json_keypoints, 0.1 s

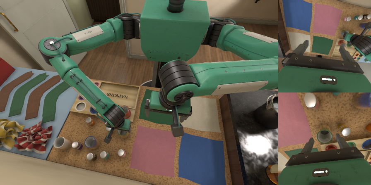R 580 -195 101, -1 1 -100, -1 -100 -1, 78. L 578 4 375, 0 0 -100, 0 -100 0, 110. Base. Camera 762 -43 817, -51 -12 -85, -18 98 -3
{"right": {"points": [581.3, -195.3, 220.6, 580.8, -145.4, 100.9, 579.8, -243.8, 100.4]}, "left": {"points": [577.8, 3.4, 494.6, 577.7, -61.4, 374.5, 577.6, 68.6, 374.7]}, "base": [0.0, 0.0, 0.000]}

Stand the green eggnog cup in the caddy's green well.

{"right": {"points": [581.0, -195.6, 219.1, 580.8, -145.8, 99.4, 579.8, -244.2, 98.8]}, "left": {"points": [577.9, 3.5, 494.7, 577.8, -61.5, 374.7, 577.7, 68.5, 374.7]}, "base": [-0.1, 0.1, 0.000]}
